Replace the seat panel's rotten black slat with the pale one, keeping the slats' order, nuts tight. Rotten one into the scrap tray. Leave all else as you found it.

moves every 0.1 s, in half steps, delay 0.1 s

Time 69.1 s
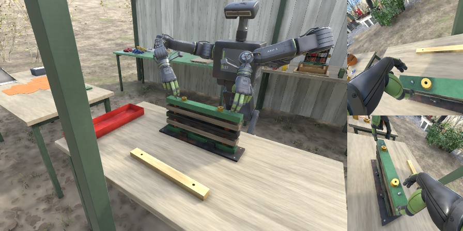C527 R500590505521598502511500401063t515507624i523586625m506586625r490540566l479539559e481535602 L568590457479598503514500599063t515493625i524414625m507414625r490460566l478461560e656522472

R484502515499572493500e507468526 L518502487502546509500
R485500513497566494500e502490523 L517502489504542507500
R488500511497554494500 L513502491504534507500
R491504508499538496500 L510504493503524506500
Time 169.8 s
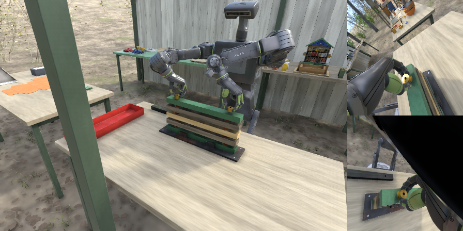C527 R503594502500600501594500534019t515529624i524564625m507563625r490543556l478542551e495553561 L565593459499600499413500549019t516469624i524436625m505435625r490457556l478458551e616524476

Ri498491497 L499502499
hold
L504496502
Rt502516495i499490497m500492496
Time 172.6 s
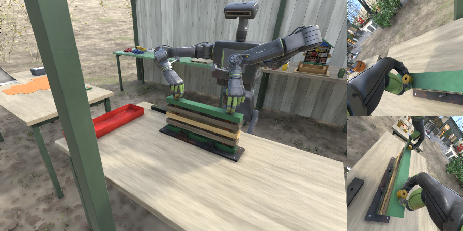C527 R503594503500600500559500420019t513529624i523564625m505563625r490543556l478542551e480552594 L565595459500600500523500597019t516471624i524438624m506436625r490457556l478458551e643519471

R501502504501584501500 L506502500501584501500t500478493i498508498m500509497
R501502504501580501500e501470507 L506502500500578500500e559522499
R503502503500574500500 L506502500500572500500m499510497
R503500503500570500500e506474478 L504502499500570500500t499479493
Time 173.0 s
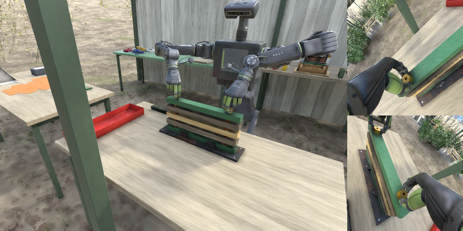C527 R503594503500600500501500400019t514529624i523564625m506563625r490543556l478542551e480546599 L565595459500600500575500566019t517470624i523437625m507435625r490457556l478458551e658524470

R503500503501570501500 L504502499501570501500t499482494i499509497m500509497
R501500501501570501500 L504502499501568501500t498484495i499508498e519554488
R503500500501568501500 L504502499500568500500t498485496i499507498m500508498
R504500502501568501500 L504502499501570499500t498486496m500507498
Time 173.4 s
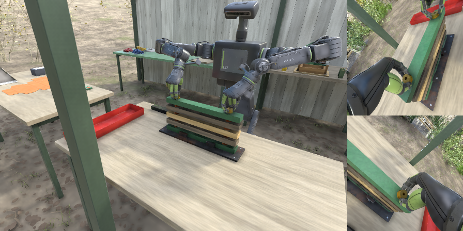C527 R503594503501600499451500413019t514529624i523564625m506563625r490543556l478542551e481542594 L565595459500600500598500520019t516470624i524437625m507435625r490457556l478458551e664531469

R504500502501572501500 L504502499501574499500t498487496i499506498
R503500500501578499500 L503502497500580500500t498489497m500506498
R504500502501586499500e533492423 L503502497500588500500t498491497i499505498m500505498
R506500500501598501500t503514496i499492497m501494497e544478415 L503502497500600500500t498490497
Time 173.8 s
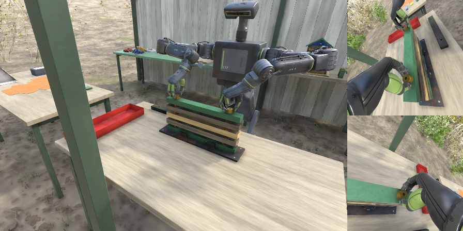C527 R503594503501600499413500451019t514529624i523563625m506562625r490543556l478542551e485541581 L565594459500600500594500465020t516470624i524436625m507435625r490457556l478458551e660541466

R507500499501608501500e561450410 L503502497500612500500t498488497i498507498m499508498
R507500499503614500500e575430416 L501500499500616500500t499483494i498510497m499511496
R504498499501610501500t505517495i498490497m500491496e580432428 L501500499499612499500t500477492i498514496m499515495
R504498499500584500500t505521493i498488496m499489495e559464448 L503500500499584499500
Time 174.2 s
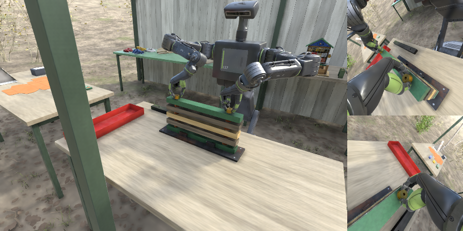C527 R504594503500600500404500528019t513529624i524563625m507563625r490543556l478542551e497531563 L565595459500600500541500409020t516469624i523435625m506434625r490457556l478458551e640546465

R503498497499550499500t506522492 L501500501499550499500t500478492i498513496
R503498497499526499500t506522493 L501500501499526499500t501480493i498511496m500512496
Rm500488495 Lt501483494i498509497m500510496
Lt501485495i499508497m500509497
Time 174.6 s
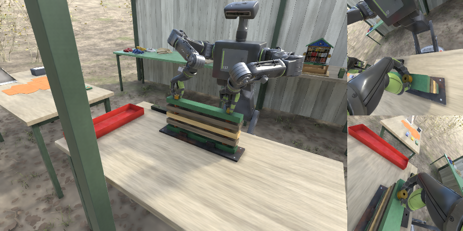C527 R504594503499600500426499567019t513530624i523563625m506563625r490543556l478542551e505527556 L565595459500600500498500400019t515469624i523437625m506434625r490457556l478458551e627546467

Rt506520493m500489495 L503500500t500486496i499507498
R501498499t506519494i498489496 Lm500510497
Rt505518495i498489497m499490496 Lt501484495i499508498
Rt505517495i498490497
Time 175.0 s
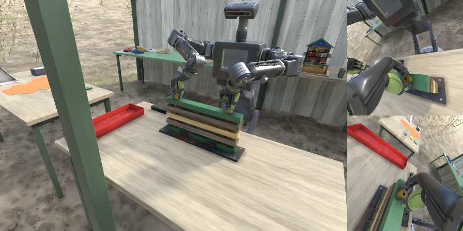C527 R504594503499600500426499567019t514529624i523563625m507563625r490543556l478542551e505527556 L565595459500600500497500400019t514470624i523436625m506434625r490457556l478458551e627546467

hold
Rt504513497i499492498m500493497 Lt501488497i499506498m500507498
Rt502505499i500497499m500497499 Lt500495499i499502499m500503499
Rt500499500i500501500m500501500 Lt500501500i500499500m500499500
Rt500497500i500503500m500503500 Lt500503500i500497500m500497500
R501498499499498499500t500495500i500505500m500505500 Lt500505500i500495500m500495500
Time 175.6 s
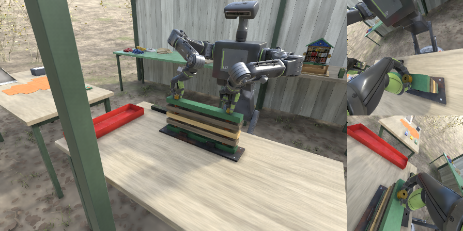C527 R504594503499600500426499567021t514528624i523565625m506563625r490543556l478542551e505527556 L565595459500600500497500400021t514470624i524435625m506434625r490457556l478458551e626546467

R503498500499486499500t501493500i500507500m500509500r500499502l500500502 L501500501500488500500t500508500i500492500m500493500r500501502l500501501
R503498503500470500500t501495500m500508500r500498506l501498505 L501498501500470500500m500493500r500502506l501502505
R501498504500438500500i500503500m500504500r500499504l501497505 L503498503500438500500t501504500i500497500m500496500r500501505l500502504e561498490
R500498503499406499500r500498506l501498505e470474550 L503496503499406501500m500501500r500501503l501502506
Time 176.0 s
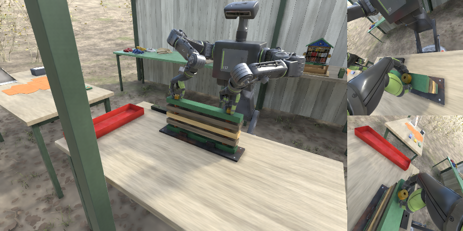C527 R504594503500600500419500559035t514522624i523572625m506572625r490542558l478541553e504526557 L565595458501600500508500400036t514478624i524428625m506426625r490458558l478459552e630546466

R498496504499390499500r500499505l500500503 L503496506499388501500r500502504
R498496504499386499500r500499505l500500502 L503496506500384500500l501500504e609484503
R498498504500392500500r500500502l500500502e453498582 L498496504501390501500l501500502
R497500503500402500500r500500501 L497496503500400503500r500500502l500500501
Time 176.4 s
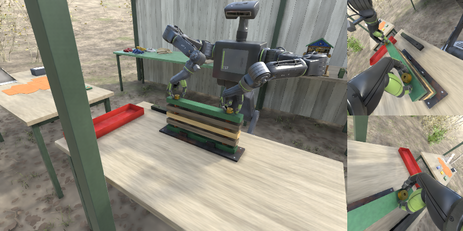C527 R504594503501600500401501484036t514521624i523572625m506573625r490540565l478540558e495522571 L566595459502600500576499435037t515479624i524427625m506427625r490461564l479461558e652544465

R497498503499410499500e462514574 L498496504500410503500e548460516
R497500503499422499500 L498496504501422501500r500499501
R497498503499432499500 L500496503500430500500r500499501
R497500503500434500500e484510548 L501498504500432500500
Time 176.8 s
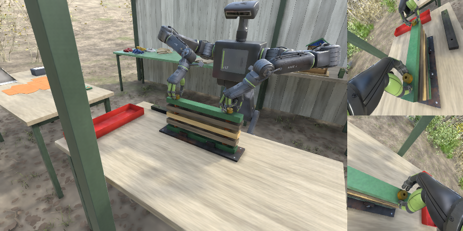C527 R504594503500600500434500425036t514521624i523572625m506572625r490540566l478539559e487524588 L566595459500600501600500498037t515479624i524427625m506427625r490460565l478461559e663535468

R499498501500434500500 L501498504500434500500e494476505
R501498501500434497500 L500498503500432500500e487506495
R501498501500432497500 L500498500500430500500e479524489
R499498501500430500500 L500498500500430500500
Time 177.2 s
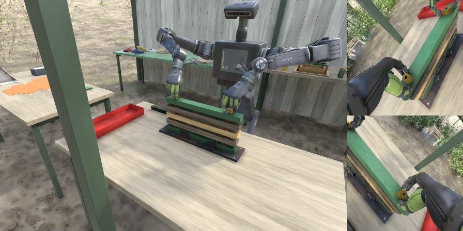C527 R504594503501600500478501402036t514521624i523572625m506572625r490540566l478539559e484527597 L566595459500600501589499546037t515479624i524427625m506427625r490460566l478461559e663531469

R500498503500432500500e486548505 L500498500500432500500
R503498503499430499500 L500496503499432501500
R501500504499430499500 L500496503500432500500
R503498503499422499500 L500498503500424500500
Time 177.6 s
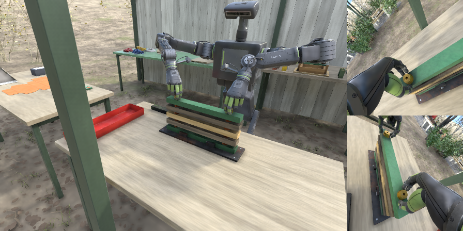C527 R503594503501600501530500404036t514521624i523572625m506572625r490540566l478539559e481536598 L566595459499600500554500584037t515479624i524427625m506427625r490460566l478461559e655531468

R504498502499414499500 L501498501500414500500
R503498500499404499500e513530428 L501500501501406499500e405490509
R503498500500392500500 L500498500501394499500
R503496500497386500500 L500498500499386499500e399492523
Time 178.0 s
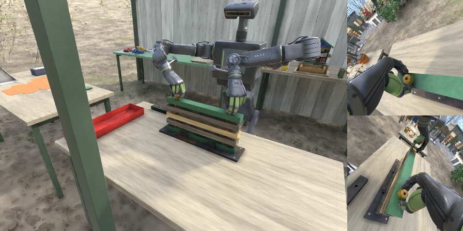C527 R503594503501600501581500441036t514521624i523572625m506572625r490540566l478539559e482544588 L565595459499600500493499600037t515479624i524427625m506427625r490460566l478461559e638529468

R504498502499384499500 L503500503500384497500e404478535
R504498502500400500500 L503496503500402500500e424474535
R504496502500432500500 L501494501499434501500
R506496503500464503500t501504500i500496500m500496500 L503496503500466500500t500495500i500509500m501505500e473498512
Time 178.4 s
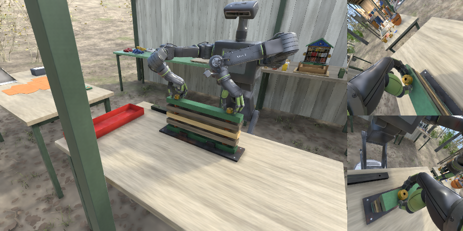C527 R503594503501600500598499519036t514521624i523572625m506572625r490540566l478539559e491547567 L565595459500600500422500563037t515479624i524427625m506427625r490460566l478461559e619525475

R503498503500486503500 L503498503500486500500
Rt500504500i500496500m500496500 L501498501t500495500i500504500m500505500
Rt500503500i500496500m500496500 Lt500495500i500503500m500505500
R501498501501506501500t500503500i500496500m500496500 L501498501500508500500m500505500
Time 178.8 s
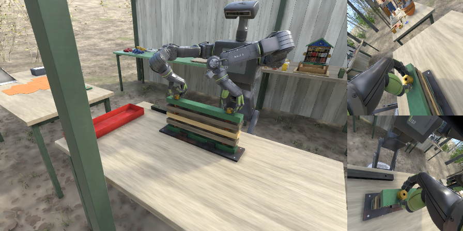C527 R503594503500600500594500534029t515525624i523568625m506569625r490540566l478539559e494547563 L565595459500600499413500549026t515475624i524435625m507432625r490460566l478461559e616524476

R504498502501520501500t500503500i500496500m500496500 L503498500500520500500t500496499i500502500m500502499
R503498503500546500500t500503500i500499500m501500500 L503498500501544501500t502480493i498509497m499508496r500500498l501499499
R500498503499580501500t500506499i500497499m500497499e458496572 L503500500501580501500t504465485i497516494m499515493r500500497l501500497e544480492
R500498503500606503500t503527491i498487496m500488495r500501498l501500498 L504498502500606500500t503464484i498516494m499515493l501500497
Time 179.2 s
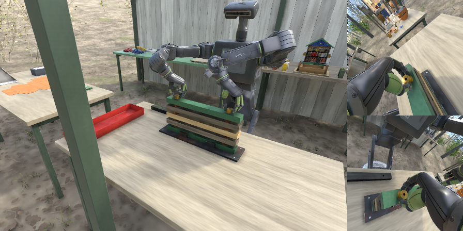C527 R503594503500600501598500518023t515527624i523565625m506565625r490540566l478539559e491547567 L565595459500600500423500563021t516472624i524437625m506436625r490460566l479461559e618523475

R501496504501616501500t506542479i497477491m499479490r500500497e456488606 L506498503500616500500t502463483i498516494m500517493r500500497l501500497
R503498503501614501500t507542477i497477490m499477488l501500497 L507498502500614500500t501465484r500500497
R501498501500606503500t508539481i497478492m499477489r500500497e480470581 L508498500500604500500t500469487i498514495m500516494l500500498e595504485
R503498503500596503500t510533485i496481493m497480491r500500497l500500498e494454561 L507500499501594501500t498473490i498512496m499513495r500500497l500500498
